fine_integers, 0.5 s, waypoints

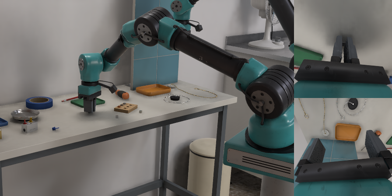R 636 -337 242, 0 0 -100, 0 100 0, 94. L 794 119 22, 0 0 -100, -12 99 0, 9. Camera -407 1624 622, 50 -82 -27, -85 -53 4
63566,-33675,24153,-3,31412,6,9400,79385,11894,2154,-1907,31316,-20,885

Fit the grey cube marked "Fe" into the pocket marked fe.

63565,-33678,24153,-3,31413,6,9400,77649,9792,4921,-1903,31322,-22,0
